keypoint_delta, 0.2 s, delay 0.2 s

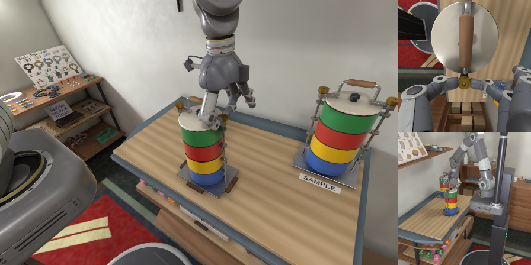R 32 293 415, 0 100 0, 62 0 79, 19, tips 0 -23 157, 30 109 169, 0 19 158, -30 109 170. Base. Camera 582, -7 62 78, 99 11 0

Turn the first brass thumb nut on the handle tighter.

R500500500508499513492499488t500513494i500488507m500479490r500494503 B500500500
